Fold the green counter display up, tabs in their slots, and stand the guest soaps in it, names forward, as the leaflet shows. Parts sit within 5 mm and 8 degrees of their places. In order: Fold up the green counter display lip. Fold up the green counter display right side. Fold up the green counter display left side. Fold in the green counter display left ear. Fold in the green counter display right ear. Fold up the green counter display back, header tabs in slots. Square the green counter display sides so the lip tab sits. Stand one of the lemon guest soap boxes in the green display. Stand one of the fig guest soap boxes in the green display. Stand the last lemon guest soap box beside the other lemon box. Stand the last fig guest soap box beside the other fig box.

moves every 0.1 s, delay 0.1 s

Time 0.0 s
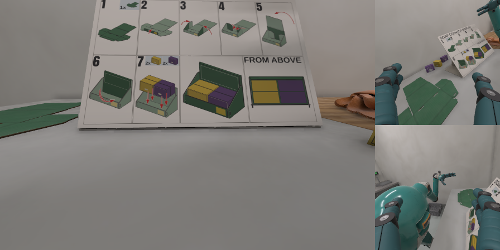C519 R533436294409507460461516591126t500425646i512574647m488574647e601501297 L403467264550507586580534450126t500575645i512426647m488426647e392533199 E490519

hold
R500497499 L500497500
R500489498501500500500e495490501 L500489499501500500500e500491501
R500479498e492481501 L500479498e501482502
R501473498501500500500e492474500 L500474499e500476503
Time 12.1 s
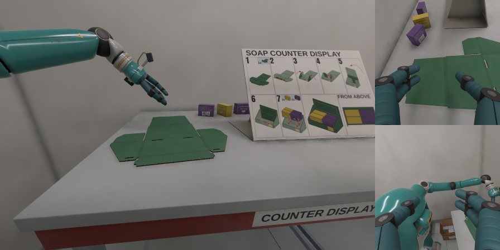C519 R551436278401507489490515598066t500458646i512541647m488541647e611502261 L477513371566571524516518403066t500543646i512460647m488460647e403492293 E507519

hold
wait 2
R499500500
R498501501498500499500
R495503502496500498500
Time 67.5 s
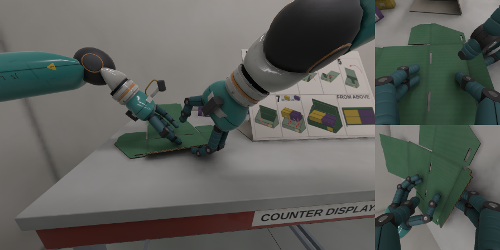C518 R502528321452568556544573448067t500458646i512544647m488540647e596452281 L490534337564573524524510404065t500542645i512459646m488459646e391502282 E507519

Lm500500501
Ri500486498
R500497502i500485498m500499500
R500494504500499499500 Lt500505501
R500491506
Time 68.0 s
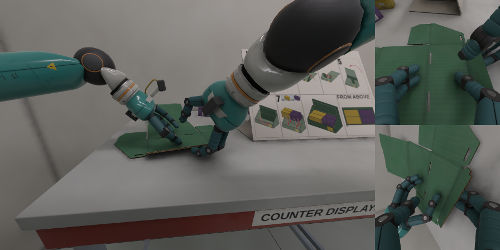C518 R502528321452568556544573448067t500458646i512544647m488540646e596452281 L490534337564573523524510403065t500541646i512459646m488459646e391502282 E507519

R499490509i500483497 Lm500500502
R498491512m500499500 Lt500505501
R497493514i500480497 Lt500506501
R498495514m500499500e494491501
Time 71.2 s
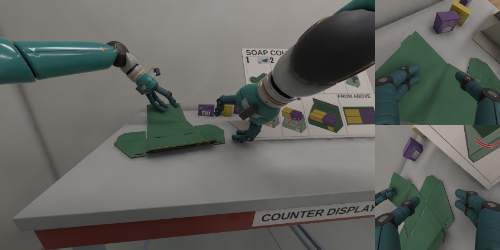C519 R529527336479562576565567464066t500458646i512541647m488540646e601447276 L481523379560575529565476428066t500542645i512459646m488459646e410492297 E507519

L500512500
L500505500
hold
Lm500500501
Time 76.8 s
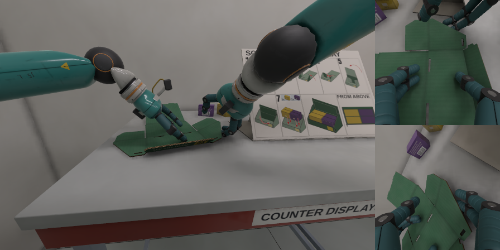C519 R521527345478563575565566464066t500458646i512541647m488541647e592447281 L493534340562574525527509404066t500542646i512459646m488459647e394500285 E507519

R497498502 L496486503500499501500
R496501502 L491494506499499501500m500499500
R497501502500499501500m500501500 L491502507499499501500t500500499
R497501502 L495508504m500498500
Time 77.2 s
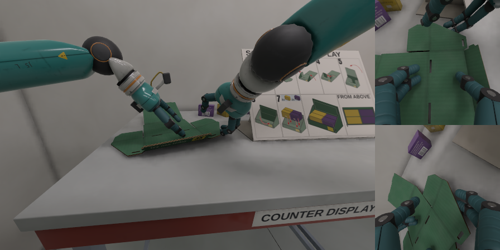C519 R520527346478562575565567464065t500458646i512541647m488540647e591447281 L491530341561575525528509405065t500543646i512459646m488461647e394498285 E507519

L499508500
L500505499
hold
L500501500
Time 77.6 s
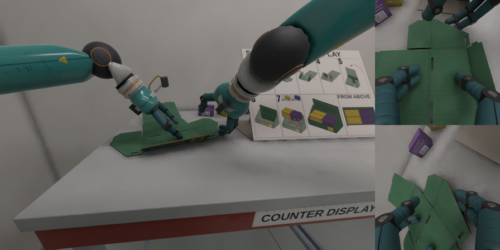C519 R519527346477562575565567464066t500458646i512541647m488541647e591447281 L490532342560576525529509405066t500542645i512459646m488460647e394499285 E507519

hold
L500503500m500499500
L500506500
L500508500
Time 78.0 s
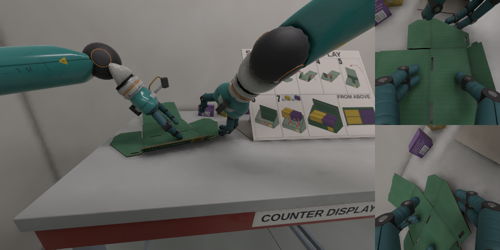C519 R519527346477562575565567464066t500458646i512541647m488541647e591447281 L490533342560576525529509405066t500542645i512459646m488459647e394499285 E507519

R500500500 L500508500
L500509500
L500511500t500499500m500499500
L499514500
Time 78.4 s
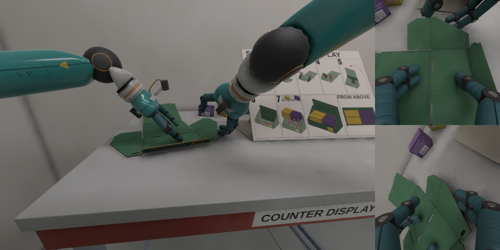C518 R519527346477562575565567465066t500458646i512541647m488542647e591448282 L490534342561575526529510405066t500542645i512459646m488459646e394500284 E507519

L499517500t500499501
L499518500
Rm500498500 L499519500
hold
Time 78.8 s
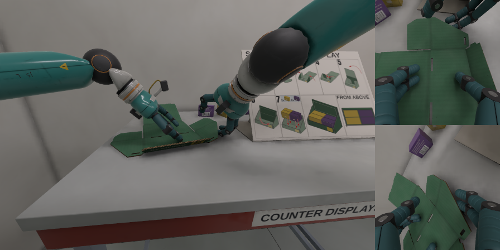C518 R519527346477562575565567465066t500458646i512541647m488542647e591448282 L490535342562574526528510405066t500542645i512459646m488458646e394501284 E507519

Lm500500501
hold
Lm500500502
Lt500500502
R496500502 L500520501m500501502
R490500503500499499500
R487499501501493497500
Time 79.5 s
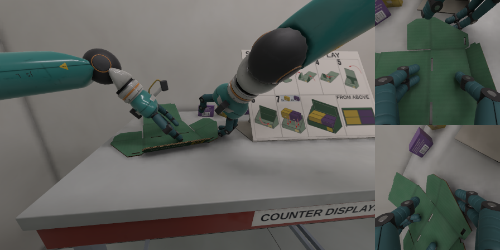C518 R518527346477562575565567465066t500458646i512541647m488542647e591448282 L490534342562574526528509405066t500542646i512459646m488459646e393501285 E507519

R489498497504485495500e502494498 Lt500501501
R492499492506478493500m500497500e514500494 L500521500m500500502
R495501489508474491500e524510491
R498502488508472491500e530518488
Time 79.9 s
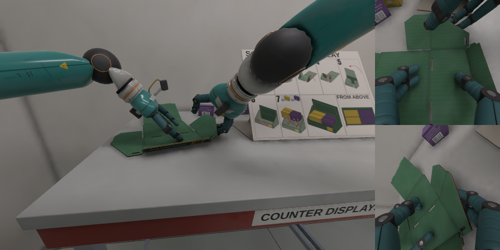C518 R514526344464560572577562487067t500458646i512542647m488541647e591447282 L490534342562574526528509405066t500542646i512459646m488459646e394500285 E507519

R500502488509471491500e533519485
R502502489509470490500i500498500e526513486
R503503489509470490500m500501500e518502488 Lt500501500
R504504489509470490500e511494491 Lt500501500
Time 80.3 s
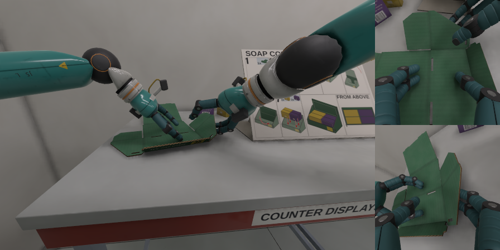C518 R513527338445558560582549529066t500458646i512543647m488540647e603454277 L490534342562574526528510405066t500542646i512459646m488459647e393500285 E507519

R506504490509470490500i500496499e504488494
R507504492509469490500 L500520500t500500501
R508503494509469490500 Lt500500501
R508505494511472489500i500496500e483476505 Lm500499501
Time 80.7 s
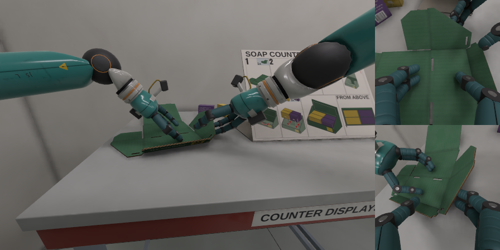C518 R515529333431561540566530569066t500458646i512542646m488541647e605450274 L490534342562574526529510405066t500543646i512459646m488459647e393501284 E507519

R508505495514475489500i500496500e485480504 L500521500
R507505498517478490500e492490502
R506506499519481491500i500496500e501499499
R504506500515488494500e503503499 Lt500499500
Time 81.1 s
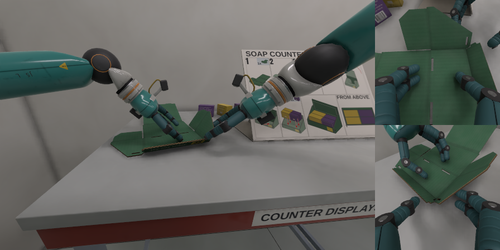C518 R519531330429565529540503592066t500458646i512541646m488541647e601442275 L490534342562574526529510405066t500542646i512459646m488459647e393500284 E507519

R501503501507495497500e502501499
Lm500499501
hold
hold
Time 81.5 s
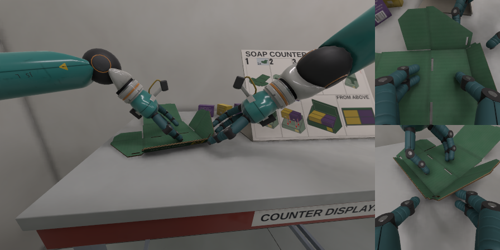C518 R519532329430565530533492594066t500458646i512540646m488541647e601443275 L490534342562574526529510405066t500542645i512459646m488459646e393501284 E507519

R499501505
R497501511e490498506
R495502516e487499508
R494502517e487500508
R495501517i500501500e488500507 Lt500500501
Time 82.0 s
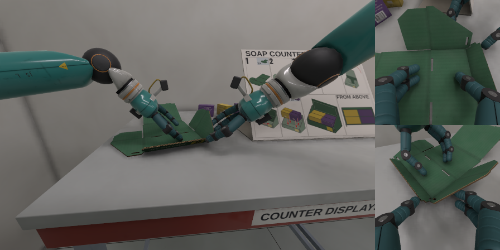C518 R518532332430565529532492594066t500457646i512538646m488541647e598443277 L490534342562574526529510405066t500542645i512459646m488459646e393500285 E507519

R494502517t500503500e489502507
R494502515t500504500e491503506
R494501513t500502500i500502501e492502505
R494501510t500505500i500497500m500497500e494503504
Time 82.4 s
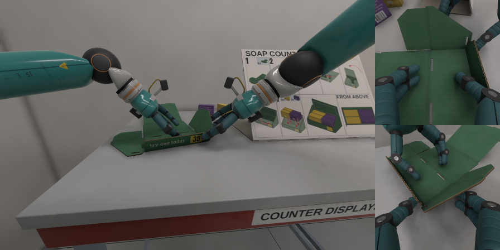C518 R516532337430565529532493594069t500454645i512539646m488541647e594443280 L490534342562574526529510405066t500542645i512459646m488459646e393500285 E507519

R492502506t500507500i500495500m500495500e497502502
R491501503e497502502
R491502501500501501500e498502502
R492501501 Lt500500501
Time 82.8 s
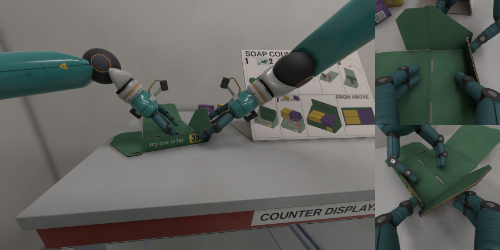C518 R514532338430565529532493595065t500456645i512538646m488537647e592443281 L490534342562574526529510405066t500542645i512459646m488459646e393501285 E507519

R494502501
R495501500t500502501i500497500m500501500
R495501500t500500501i500497500m500502500
R494501499t500499500i500497500 Lt500501502m500500502
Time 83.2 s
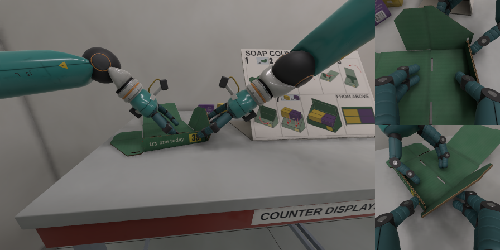C518 R513532338429565529532493594063t500458645i512539647m488536647e592443281 L490534342562574526529510405066t500542645i512459646m488459646e393500285 E507519

R494500498i500497500m500502500
R493500498t500499500m500502500
R492500498
R492500498
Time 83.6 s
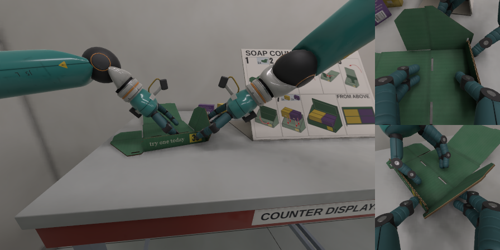C518 R512532337430565530534493594068t500456645i512543646m488538647e593443280 L490534342562574526528510405066t500542646i512459646m488459647e393500285 E507519

Rt500503500i500492500m500499500
Rt500507500i500488500m500496500 Lt500501500
Rt500510499i500485499m500493499 Lm500499501
Rt500507499i500486499m500495499
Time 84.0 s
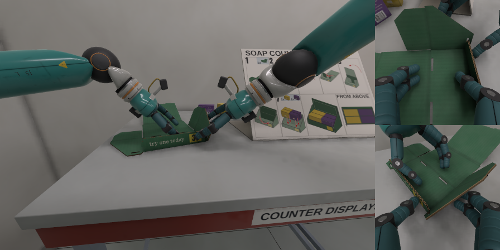C518 R512532336430565531535493593066t500458646i512545646m488537647e593443280 L490534342562574526528510405066t500542646i512459646m488459647e393500285 E507519

R492500500t500502500i500488500m500499500
R490500499t500499500i500490500m500503500 Lt500500501m500499501
R489500498t500498500i500491500m500504500 Lt500500501
R487500497t500498500m500504500 Lt500500501
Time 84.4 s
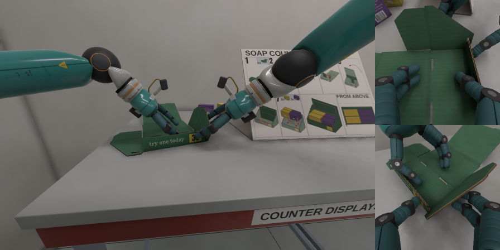C518 R511532336430565531535493593064t500459645i512546646m488535646e593444280 L490534342562574526529510405066t500542646i512459646m488459647e393500285 E507519

R486500497t500498500i500491500m500503500 Lt500500501
R486499497 Lt500501500m500499501
R486499497t500500501i500491501m500503500 Lt500501500
Rt500501500i500488501 Lt500501500
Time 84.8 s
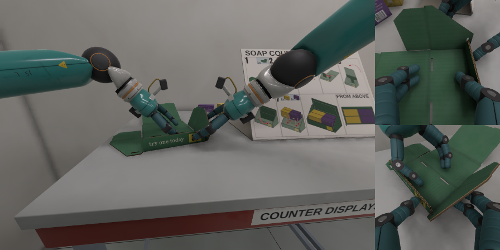C518 R510532335431565532536493593070t500457645i512551645m488538646e593444280 L490534342562574526529510405066t500542645i512459646m488458646e393500285 E507519

Rt500501500i500485502
R489499498501495500500i500482502
Ri500480502
Ri500477501 Lm500501501
R499501502500500500500i500476501
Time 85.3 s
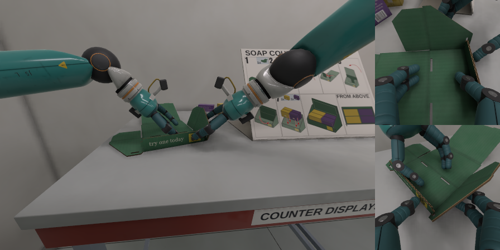C518 R510532335431565532536493593071t500458646i512552646m488540646e593444280 L490534342561574526529510405066t500541645i512459646m488458646e393500285 E507519

Ri500474500 Lt500502501
Ri500475499 Lt500502502
Ri500477498 Lm500502502
Ri500477498
